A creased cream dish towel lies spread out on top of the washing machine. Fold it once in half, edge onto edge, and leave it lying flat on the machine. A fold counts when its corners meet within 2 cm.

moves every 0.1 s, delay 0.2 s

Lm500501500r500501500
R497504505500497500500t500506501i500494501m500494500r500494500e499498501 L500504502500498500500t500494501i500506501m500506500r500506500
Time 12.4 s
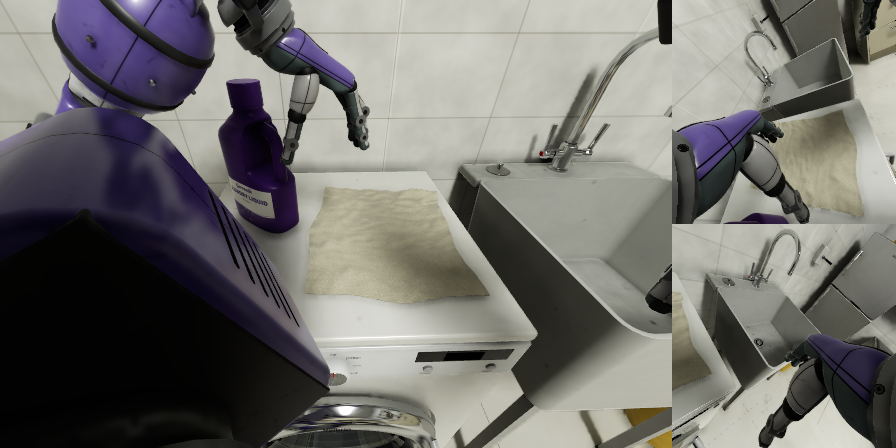C537 R570538287500600500587500550096t515488623i521606624m504606625r487607622e585506210 L497534339500600500413500450096t515512623i521394624m504394625r487393622e419535327

R494510512500493500500t500511501i500489501m500488500r500488500e497497504 L499510505500494500500t500489501i500511501m500512500r500512500
R490515520500489500500t500511501i500488501m500488500r500488500e497501508 L499516508500491500500t500488501i500512501m500512500r500512500
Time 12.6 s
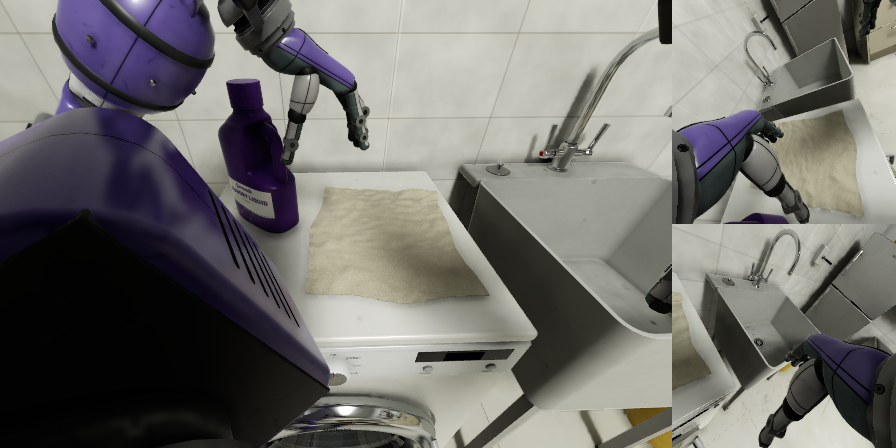C537 R570539288500600500586500551096t515490624i521604625m504605625r487605622e585506210 L497535340500600500414500449096t515510624i521396625m504396625r487396622e419535326

R487520525500486500500t500512500i500488500m500488500r500488500e498509513 L499521510500489500500t500487500i500512500m500512500r500512500
R487522527501485500500t500512500i500489500m500488500r500488500e498514516 L499523511500487500500t500488500i500511500m500512500r500512500
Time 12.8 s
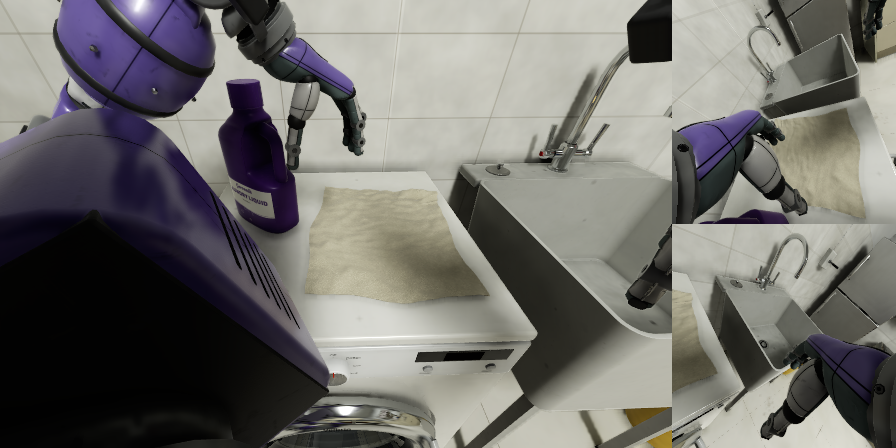C537 R567543293500600500580500560079t515500624i521593626m504594625r488594622e584505212 L497539342500600500418500442078t515500624i521407626m504407625r488406622e417535325

R486523529501483500500t500504500i500499500m500499500r500495500e497516518 L499524512500486500500t500494500i500502500m500502500r500506500
R486522529500483500500t500512500i500495500m500497500r500496500e496514517 L499523512501487500500i500501500m500501500r500501500
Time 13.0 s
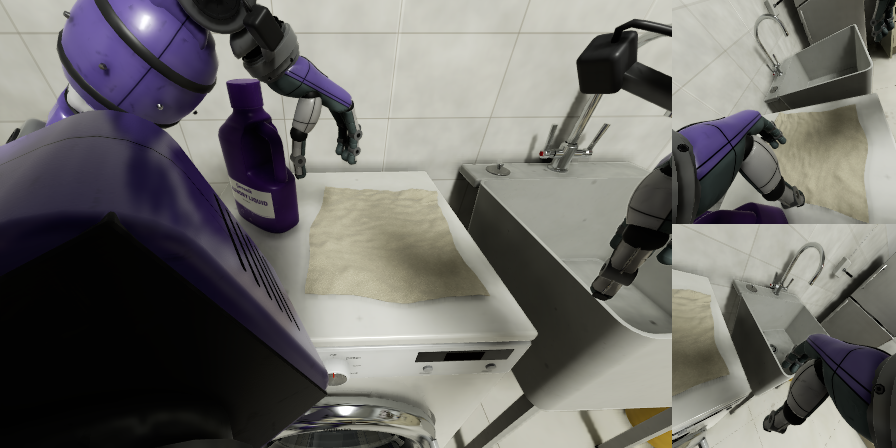C537 R564548299500600500572500569064t515507624i521586626m504586625r488586622e584508216 L496544345500600500425500434063t515492624i521414626m504414625r488414622e415536323

R486523528501484500500t500499500i500501500m500499500e495515518 L499523511501487499500t500499500i500501500m500501500r500502500
R486523529501484500500t500507500i500495500m500496500 L499524511500487499500t500490500i500507500m500505500r500502500
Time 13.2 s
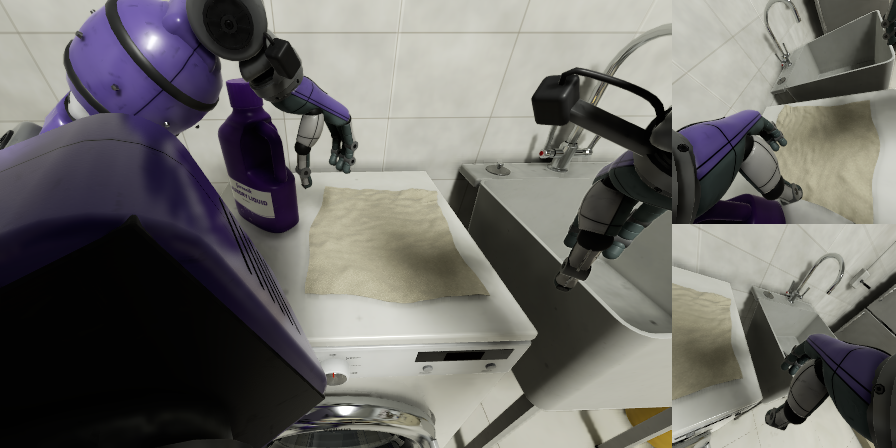C537 R561553306500600500563500578059t515512625i521585626m504587625r488585622e583511219 L496549347500600500432500427064t515492624i521413626m504413625r488414622e414536321

R485523529501483500500t500498500i500499500 L499524512500487500500t500498500i500501500m500502500
R486523528501484500500t500506500i500497500 L499524512501487500500t500496500i500502500m500502500
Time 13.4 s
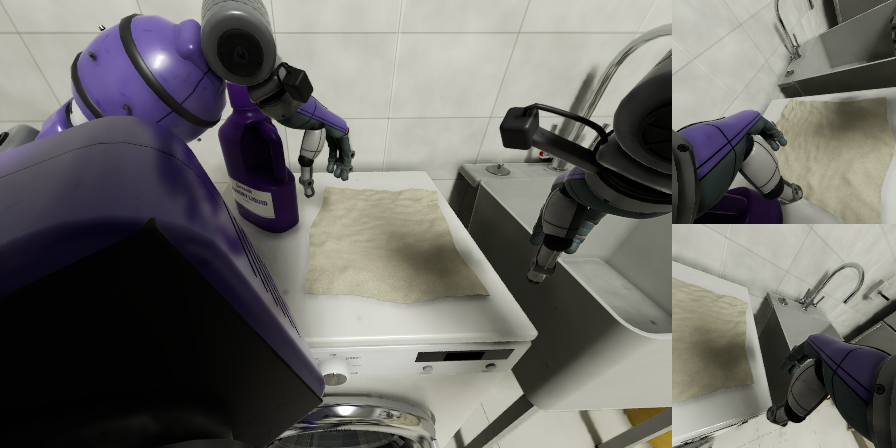C537 R558558312500600500552500585057t515512625i521584626m504585625r488584622e582515223 L496555350500600500440500420055t515487625i521417626m504416625r488416622e412537320

R486523529501484500500t500498500i500500499m500499500 L499524511501486500500t500503500i500499500
R486523529501483500500 L498524512500486500500t500503500
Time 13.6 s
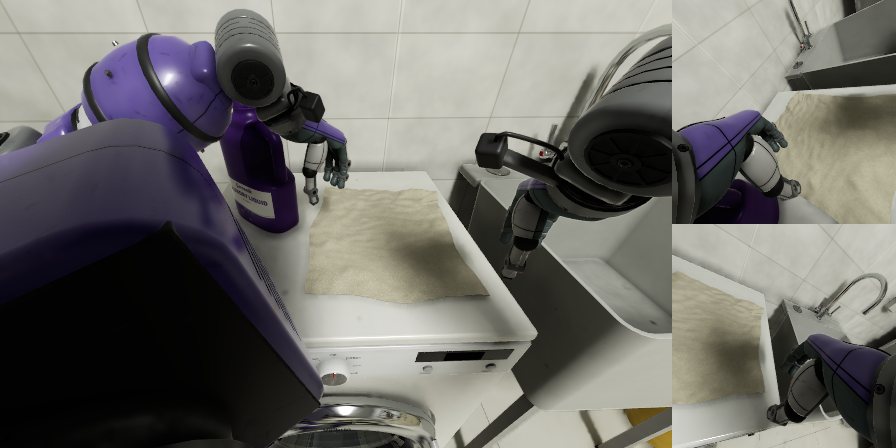C537 R555563318500600500542500591055t515514625i521583626m504584625r488584622e580519227 L496560352500600501448501415055t515487625i521417626m504416625r488416622e412537320

R486524529500483500500i500501500 L499524512500487500500
R486522528500484500500 L499523511500487500500
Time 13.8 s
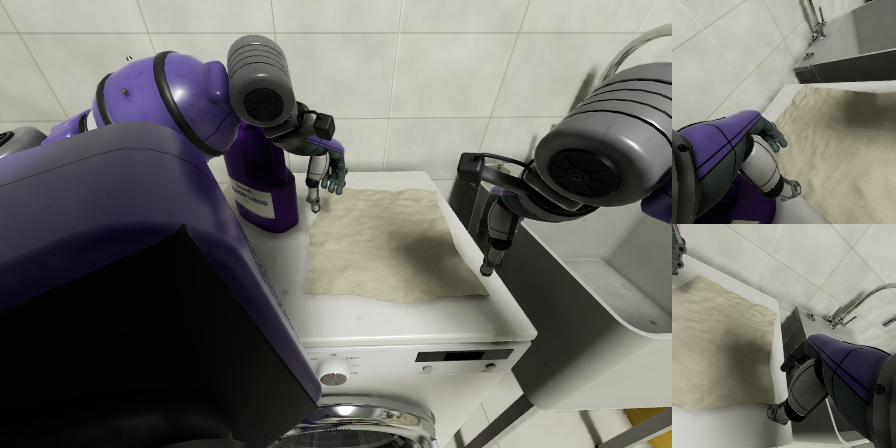C537 R552567323500600501532499595056t515512625i521583625m504584625r488584622e578523231 L495564354500600501455501411057t515488625i521417626m504417625r488416622e412536320

R487520526501486500500 L499521510501488500500e504503505
R489518522501488500500 L499518509501490500500
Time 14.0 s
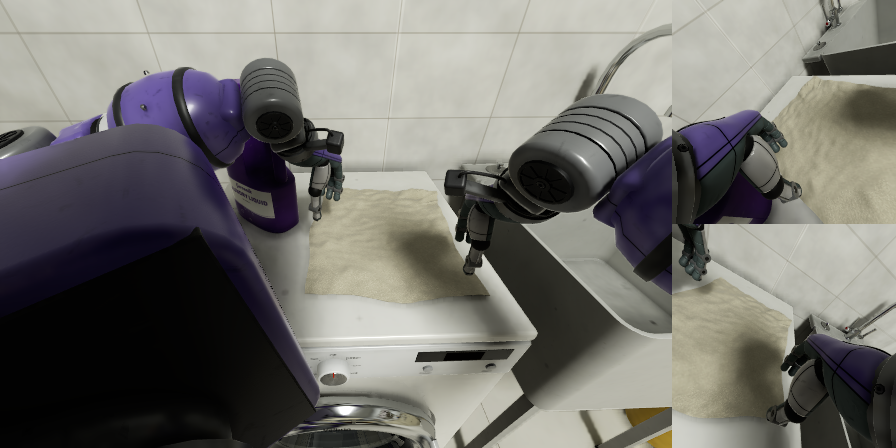C537 R548573331500600500518500598058t515511625i521584625m504584625r488584622e575526236 L495570357500600501466501406058t515490625i521417626m504417625r488416622e413536320

R492513516501491500500 L499513507500492500500
R495507510501494500500 L500508504500495500500
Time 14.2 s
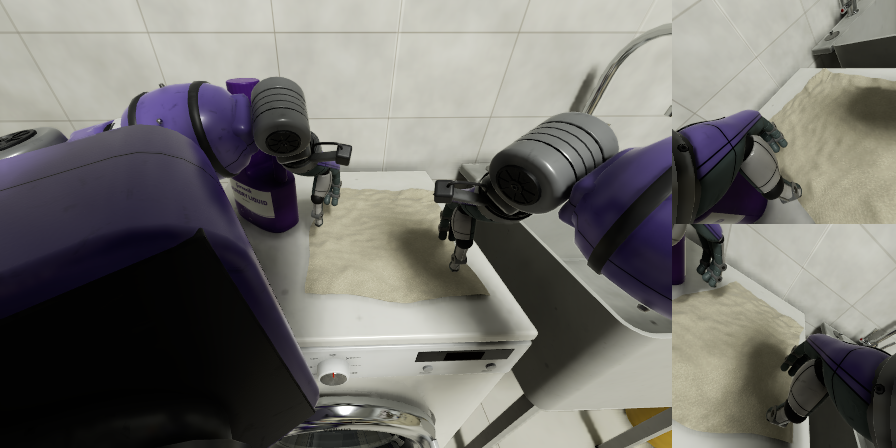C537 R546576335500600500510500600058t515511625i521584625m504584625r488584622e571530239 L495573359500600501473501404058t515490625i521417626m504417625r488416622e414536321

R498504504 L500504501
L500501500
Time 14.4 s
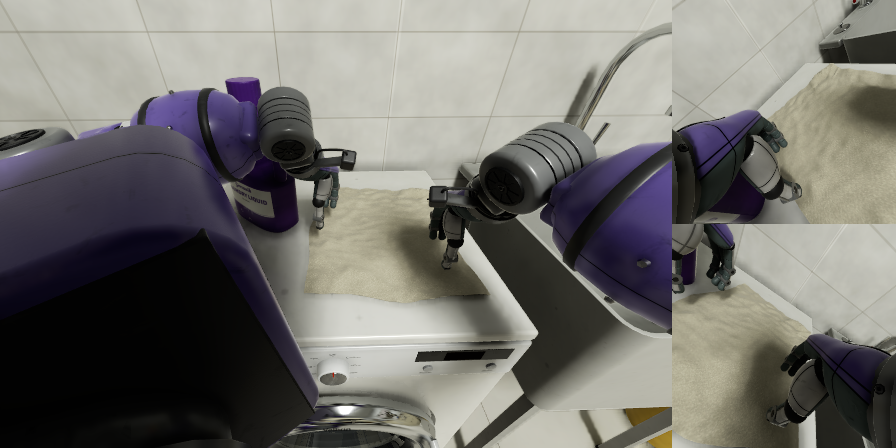C537 R545577337500600501506499600058t515511625i521584625m504584625r488584622e570531241 L495575360500600501476501403058t515490625i521417626m504417625r488416622e414536322

hold
hold
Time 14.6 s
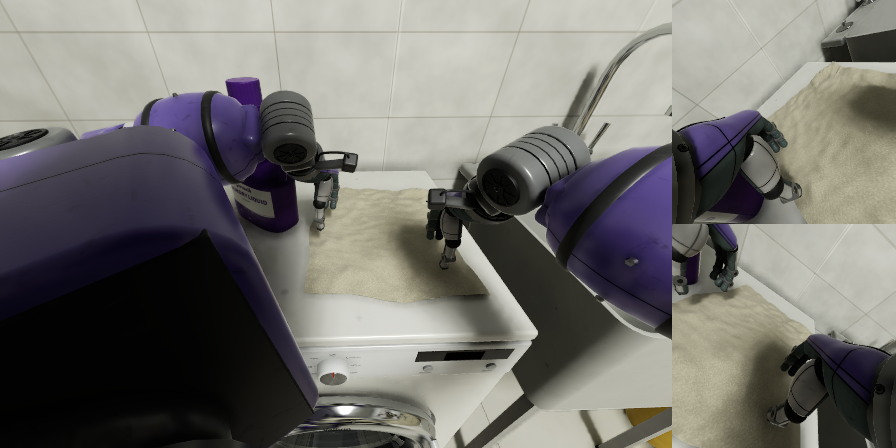C537 R545578337500600501506499600058t515511625i521584625m504584625r488584622e570531241 L495575360500600501476501403058t515490625i521417626m504417625r488416622e414536322

R500506500
R500515500
R500520500
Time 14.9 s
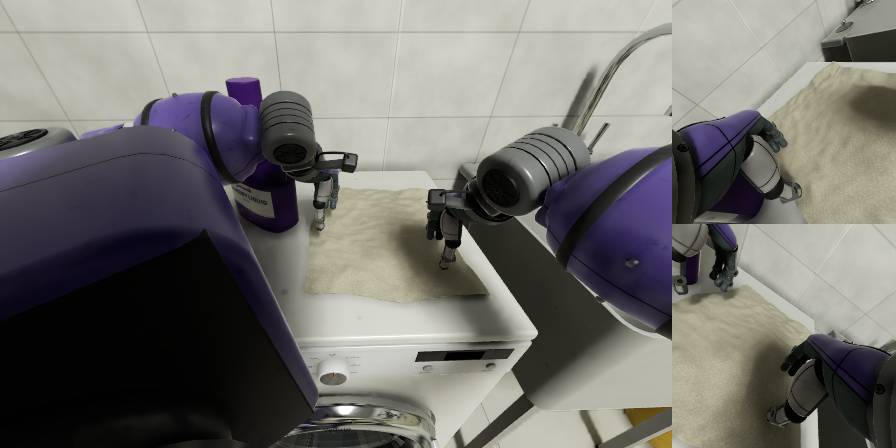C537 R545578337500600501506499600058t515511625i521584625m504584625r488584622e570532241 L495575360500600501476501403058t515490625i521417626m504417625r488416622e414536322

R500520500
R500516500
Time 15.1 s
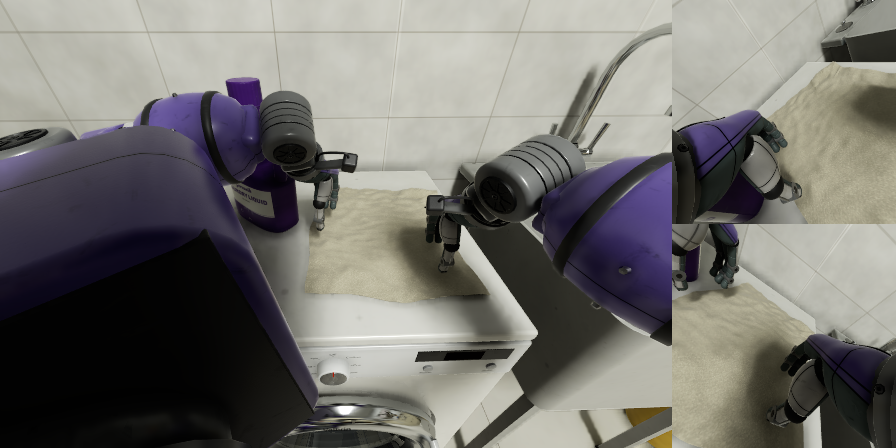C537 R545583337500600501506499600058t515511625i521584625m504584625r488584622e570534241 L495575360500600501476501403058t515490625i521417626m504417625r488416622e414536322

R500511500
R500507498
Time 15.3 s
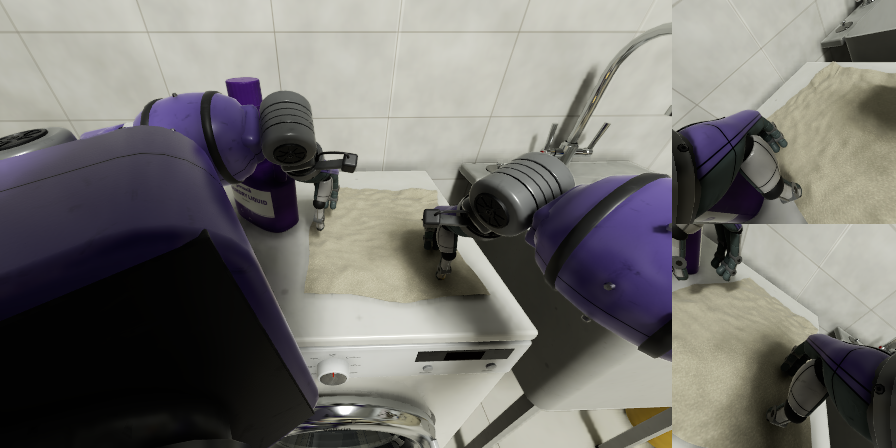C537 R545586337500600501506499600058t515511625i521584625m504584625r488584622e570536241 L495575360500600501476501403058t515490625i521417626m504417625r488416622e414536322

R499507495500501500500
R497506491500503500500
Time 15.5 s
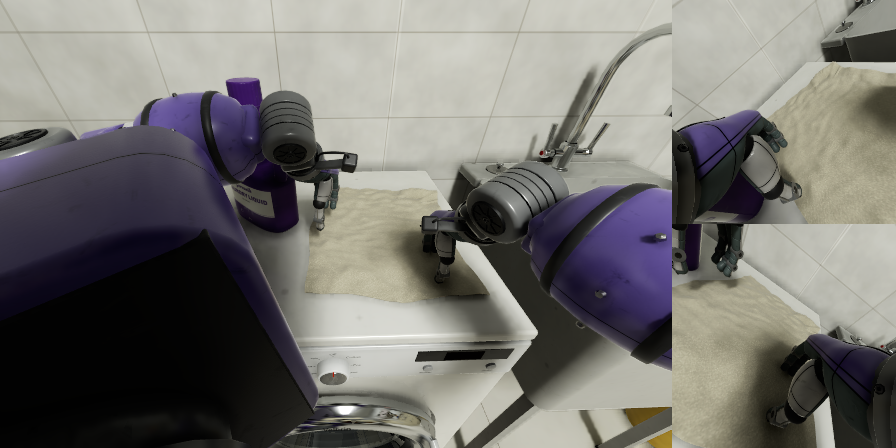C537 R545586337500600501506499600058t514511624i521584625m504584625r488584622e570536241 L495575360500600501476501403058t515490625i521417626m504417625r488416622e414536322

R495506488500504500500t502497500m500499500
R494506486500504500500t502496500
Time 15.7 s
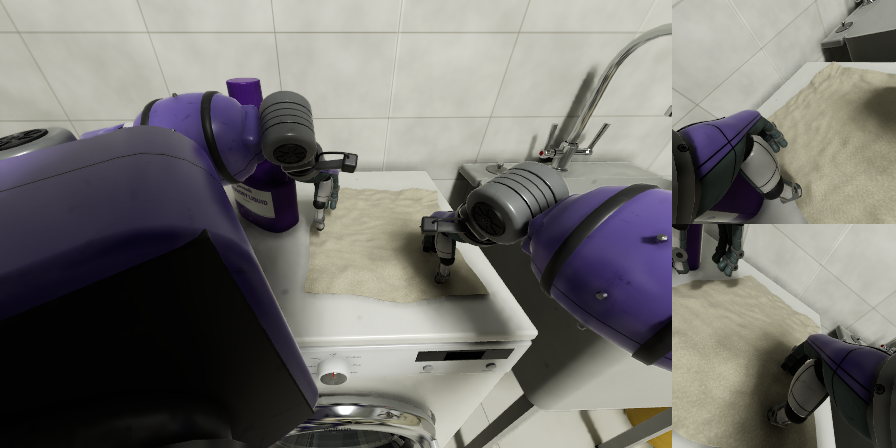C537 R544586335500600501508499600055t514513624i521584625m504584625r488584622e571536240 L495575360500600501476501403058t515490625i521417626m504417625r488416622e414536322

R494506484500505500500t502495500
R495506488500504500500t502495501
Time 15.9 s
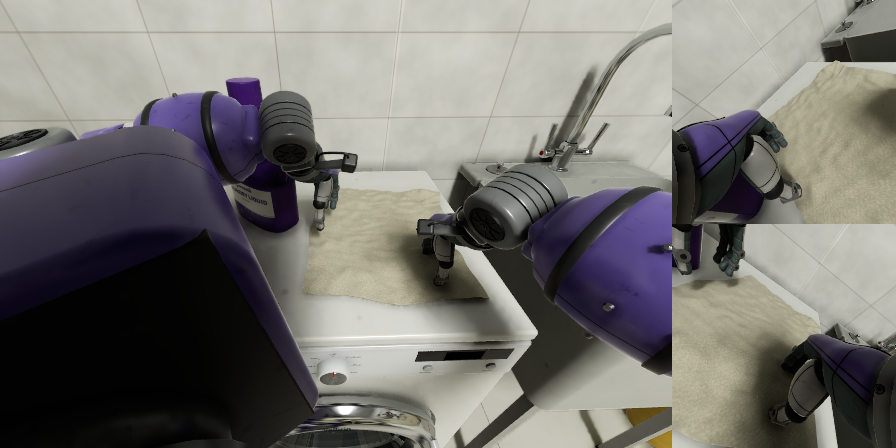C537 R544586333500600501510499600055t514513624i521584625m504584625r488584622e572535239 L495575360500600501476501403058t515490625i521417626m504417625r488416622e414536322

R498506494t503495501
Rt503495501m500499500
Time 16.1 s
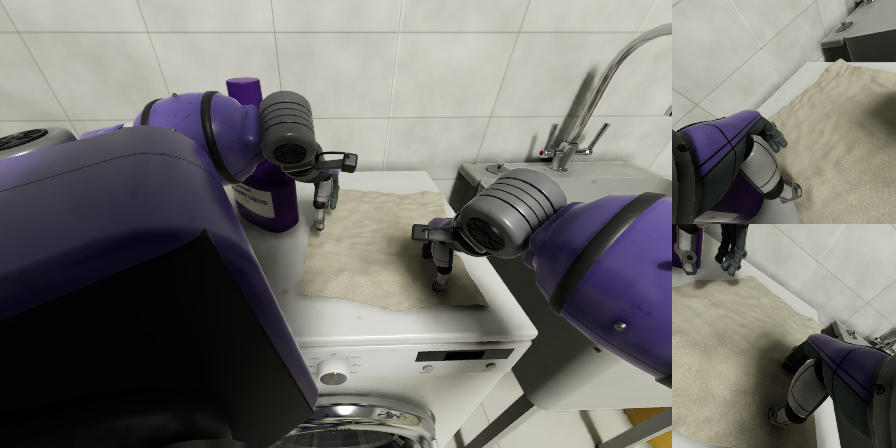C537 R542586330500600501513499599056t514512624i521584625m504584625r488584622e573535238 L495575360500600501476501403058t515490625i521417626m504417625r488416622e414536322

Rt503494500
hold
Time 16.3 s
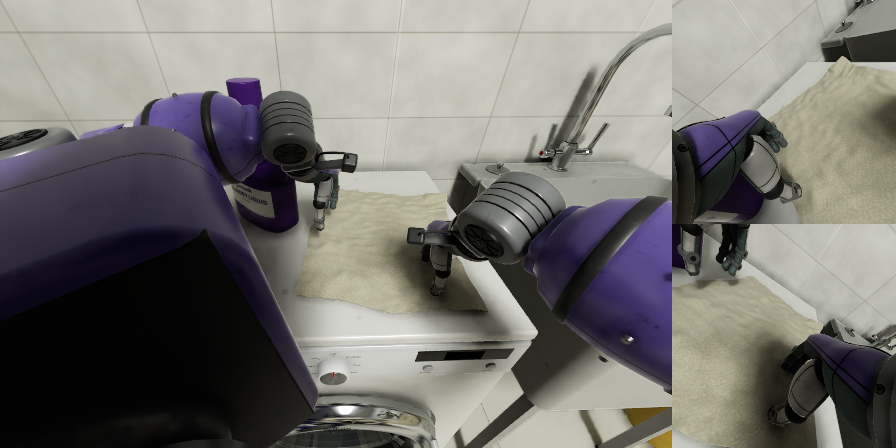C537 R542586330500600501514499599056t514512624i521584625m504583625r488584622e573535238 L495575360500600501476501403058t515490625i521417626m504417625r488416622e414536322

hold
hold
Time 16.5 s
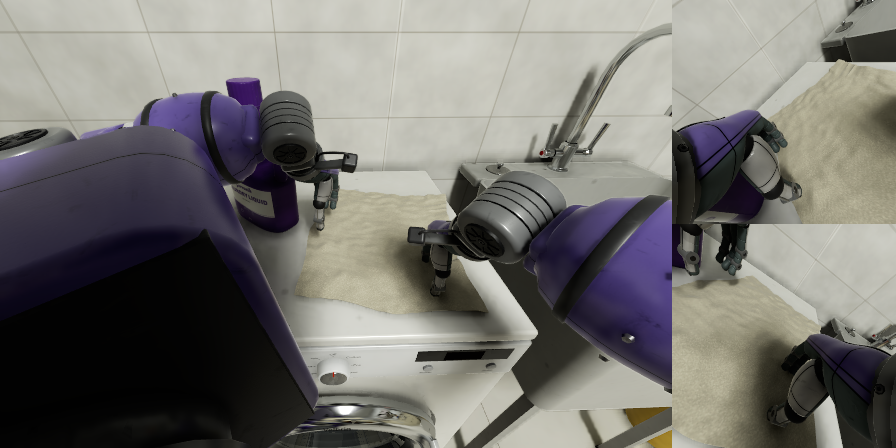C537 R542586330500600501514499599058t515510624i521584625m504583625r488584622e573535238 L495575360500600501476501403058t515490625i521417626m504417625r488416622e414536322

R500506498
R498506495500501500500
R496506491500503500500
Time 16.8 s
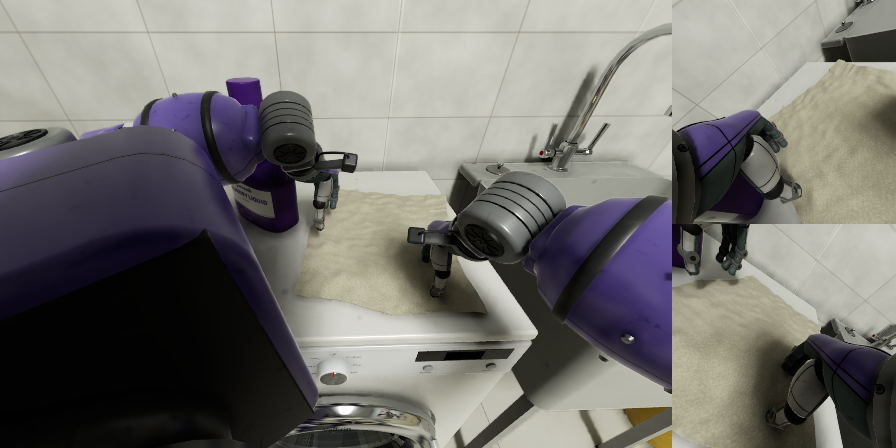C537 R542587330500600501514499599059t515509624i521583625m504583625r488584622e573535238 L495575360500600501476501403058t515490625i521417626m504417625r488416622e414536322

R494506487500504500500t501498501
R493506485500504500500
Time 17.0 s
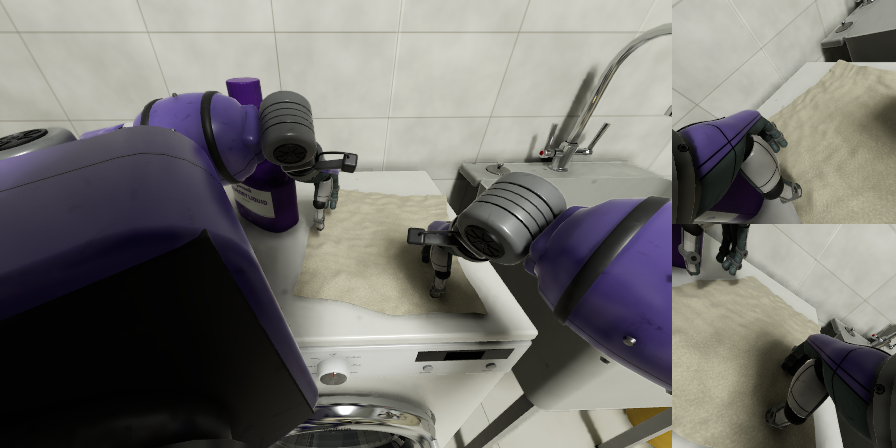C537 R542587329500600501515499599059t515509624i521583625m504583625r488584622e574534237 L495575360500600501476501403058t515490625i521417626m504417625r488416622e414536322

R492506484500504500500
R492506485500504500500e504508495
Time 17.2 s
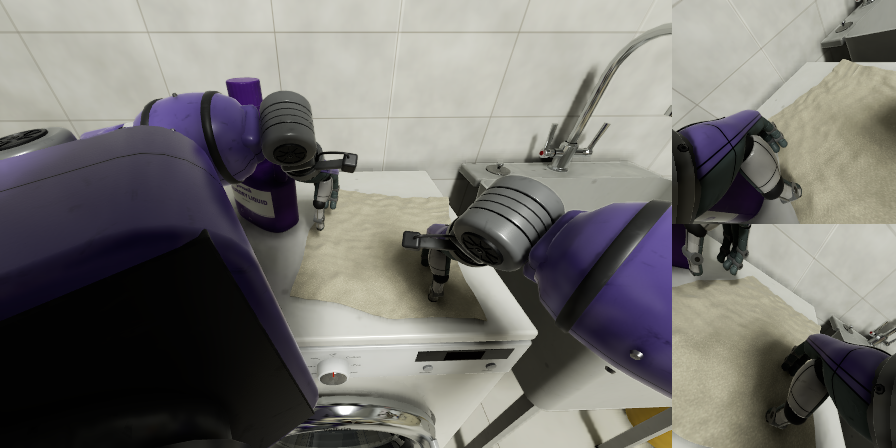C537 R540586325500600501519499598058t515510625i521583625m504583625r488584622e575534236 L495575360500600501476501403058t515490625i521417626m504417625r488416622e414536322

R494505488e503510496
R497502492501502500500
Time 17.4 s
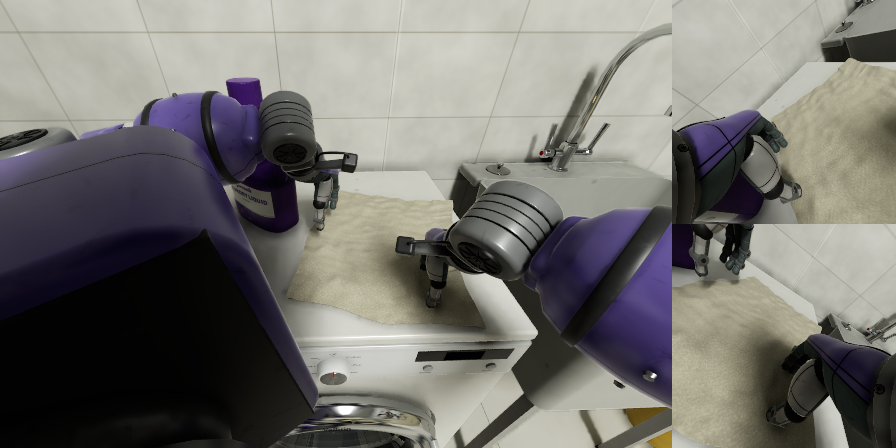C537 R538587322500600500521500598058t515511625i521583625m504583625r488584622e576535235 L495575360500600501476501403058t515490625i521417626m504417625r488416622e414536322

R499494495t501498500i500499500r500498500
R500486500t500505500i500496500m500498500r500494500
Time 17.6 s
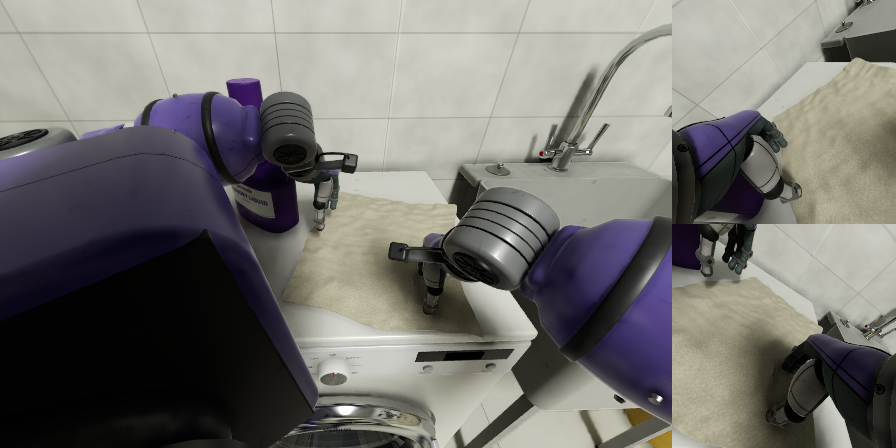C537 R537587320500600500523500597059t516509625i521583625m504583625r488584622e576536234 L495575360500600501476501403058t515490625i521417626m504417625r488416622e414536322

R505481510t500514499i500493500m500496500
R511482521t500521497i500489499m500494499r500496500
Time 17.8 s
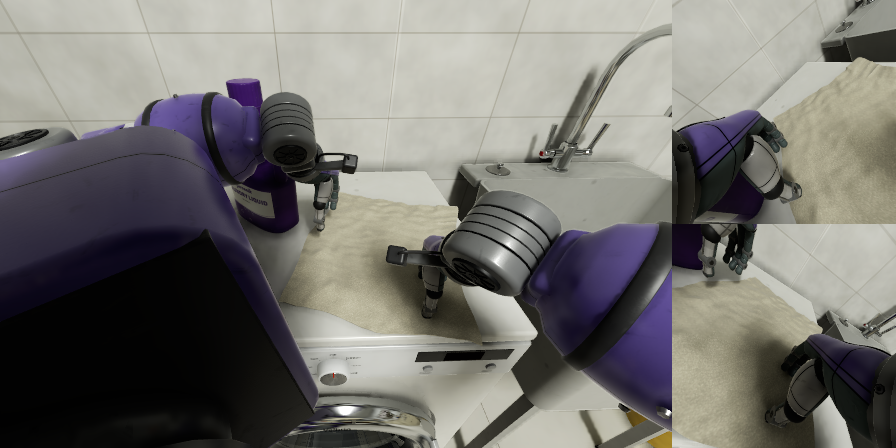C537 R537584320500600501523499597058t516509625i521582625m504582625r488582622e576534234 L495575360500600501476501403058t515490625i521417626m504417625r488416622e414536322

R518487532t499496500i500504500m500502500r500505500
R521492539
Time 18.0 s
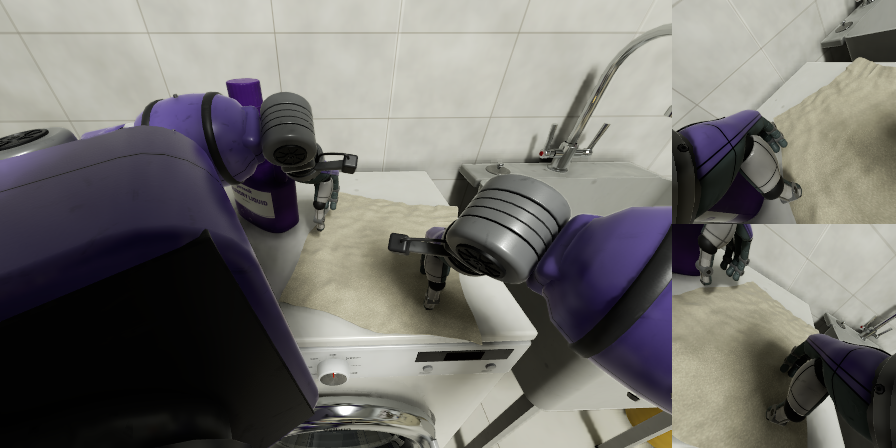C537 R540580325500600501523499597040t516522624i521576625m504579625r488578622e575532236 L495575360500600501476501403058t515490625i521417626m504417625r488416622e414536322

R521496540
R520499538m500502500
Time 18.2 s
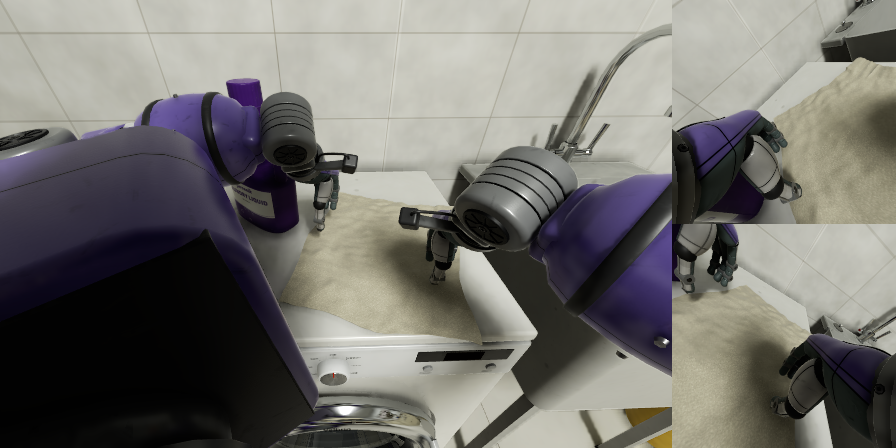C537 R543579330500600501523499597046t515519624i521579625m504580625r488581622e571532240 L495575360500600501476501403058t515490625i521417626m504417625r488416622e414536322

R516501530
R511501521
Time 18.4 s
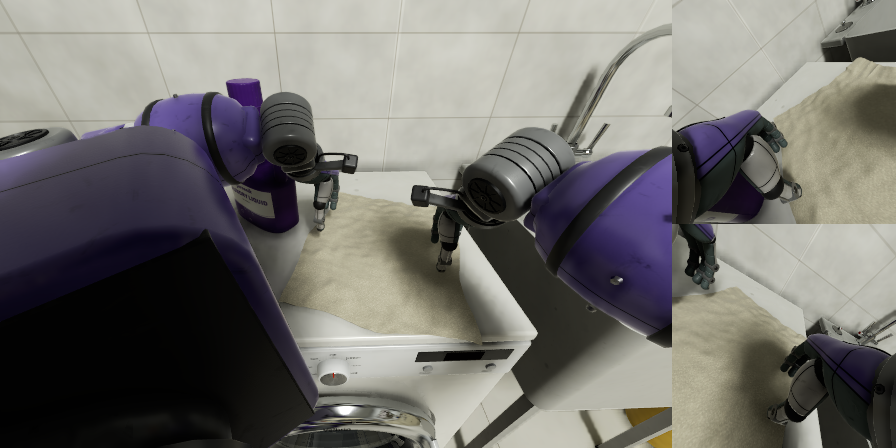C537 R548578341500600500523500597057t515511625i521583625m504583625r488584622e565532245 L495575360500600501476501403058t515490625i521417626m504417625r488416622e414536322

R505500510
R502500503
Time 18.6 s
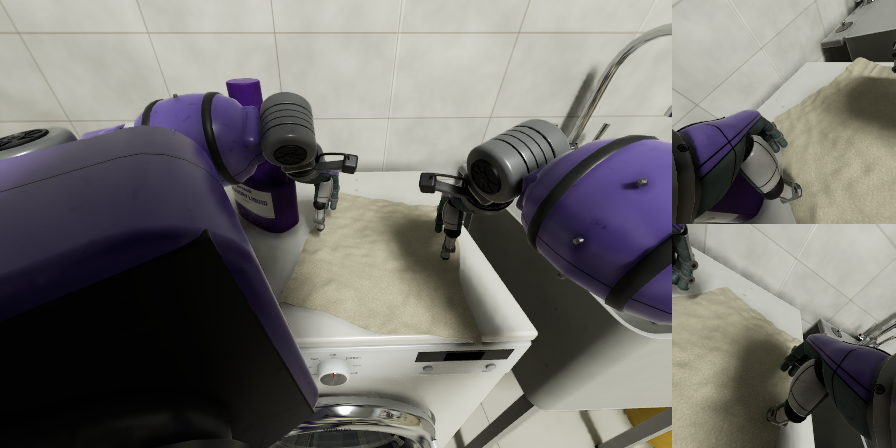C537 R551578345500600501523500597057t515511625i521583625m504583625r488584622e561533248 L495575360500600501476501403058t515490625i521417626m504417625r488416622e414536322

hold
hold
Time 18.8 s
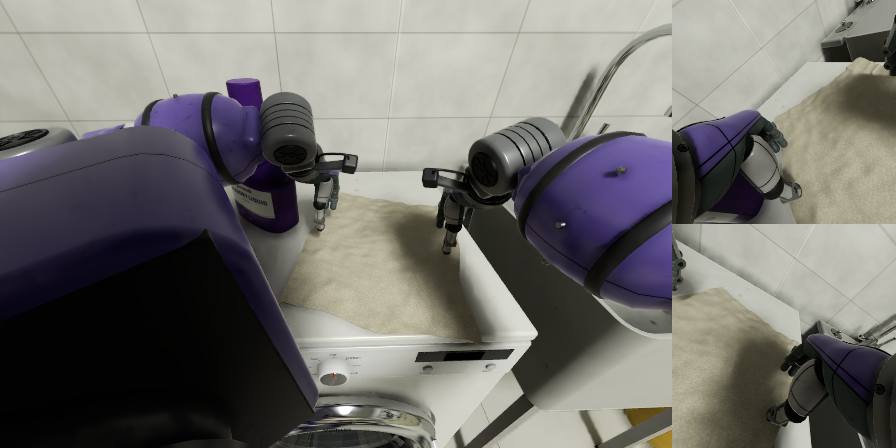C537 R551578347500600501523499597058t515511625i521583625m504583625r488584622e560533248 L495575360500600501476501403058t515490625i521417626m504417625r488416622e414536322

R501509499500501500500t500502500i500497500m500497500r500497500e501500500 L501514502t500497500i500502500m500503500r500503500e500507499
R502518498500502500500t500505500i500495500m500495500r500495500e502509499 L502527503500501500500t500495500i500504500m500505500r500505500e500509500
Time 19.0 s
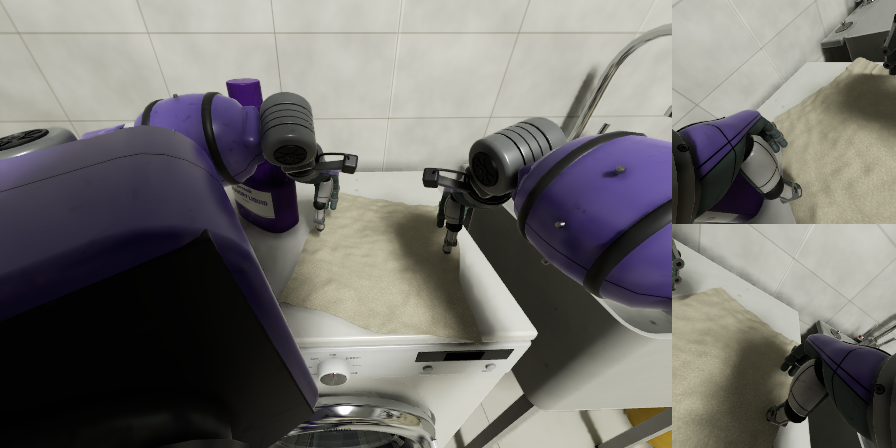C537 R551578347500600501523499597058t515511625i521583625m504583625r488584622e560533248 L495575360500600501476501403058t515490625i521417626m504417625r488416622e414536322

R501522498500502500500i500495500m500495500r500495500e502514499 L502528503i500504500m500505500r500505500
R500521499t500504500i500495500m500495500r500495500 L500523501t500496500i500505500m500505500r500505500
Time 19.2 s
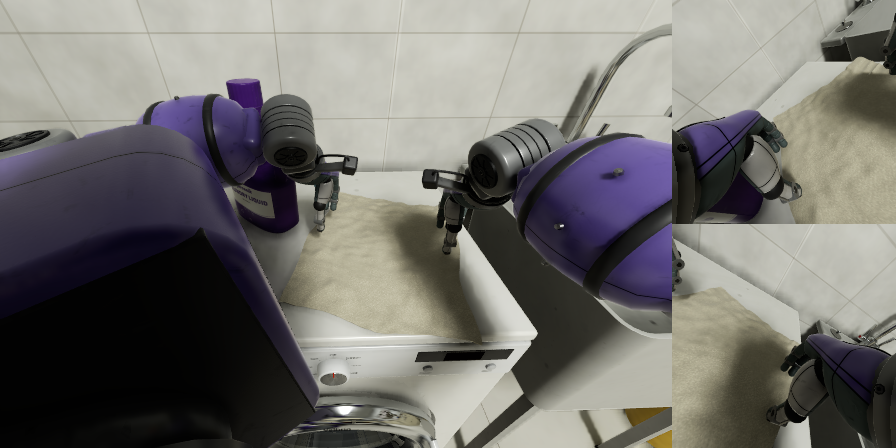C537 R552582346500600501524499597053t515513625i521581625m504581625r488581622e561534248 L496581361500600501475501403053t515487625i521419626m504419625r488419622e415539322

R500515500t500504500i500495500m500495500r500495500 L499515500t500496500i500505500m500505500r500505500
R500510500t500504500i500495500m500495500r500495500 L500510500t500496500i500506500m500505500r500505500
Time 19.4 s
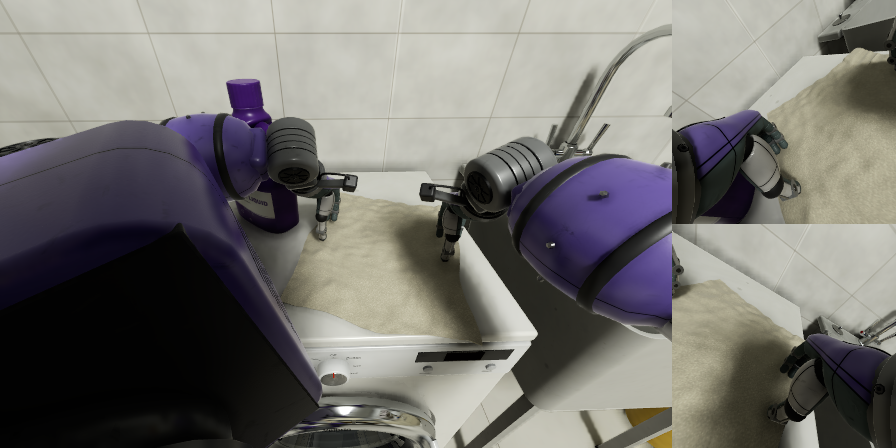C537 R552586346500600501525499597047t515515625i521578625m504578625r488578622e561537248 L496586361500600501475501403048t515485625i521421626m504423625r488422622e414539322

R500509500i500495500m500495500r500495500 L500509501t500496500i500506500m500505500r500505500
Rt501505500i500495500m500495500r500495500 Lt500496500i500506500m500505500r500505500
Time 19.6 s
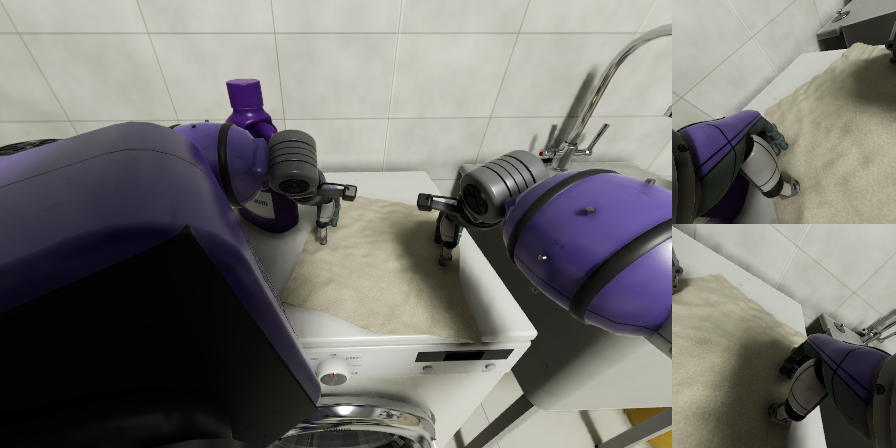C537 R552587346500600501525499597042t514517625i521574625m504574625r488575622e561538249 L496587361501600502475502403044t515484624i521424626m504426625r488425622e415539323

Ri500495500m500495500r500495500 L499509501t501495500i500506500m500505500r500505500
Rt501505500i500495500m500495500r500495500 Li500506500m500505500r500505500
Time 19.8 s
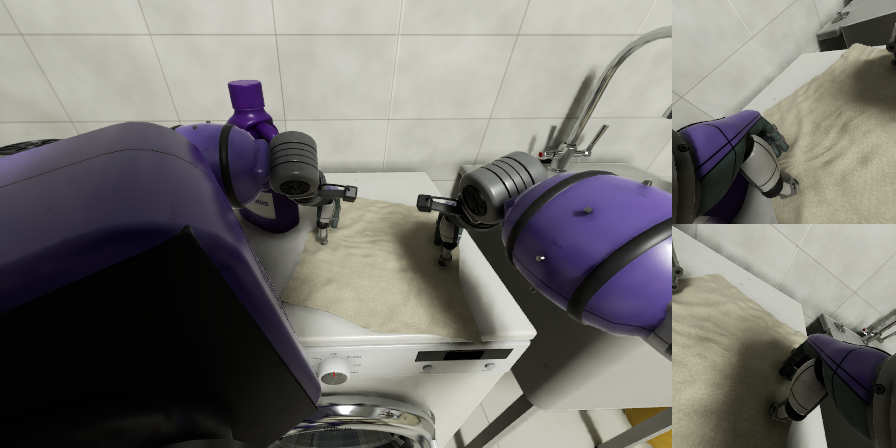C537 R552587346500600501525499597039t514518625i521572626m504572625r488573622e561538249 L496587361501600501475501403042t514484624i521426626m504428625r488428622e415539323

Rt501506500i500494500m500495500r500495500 Lt501494500i500507500m500505500r500505500
Ri500494500m500495500r500495500 Lt501494500i500507500m500505500r500505500
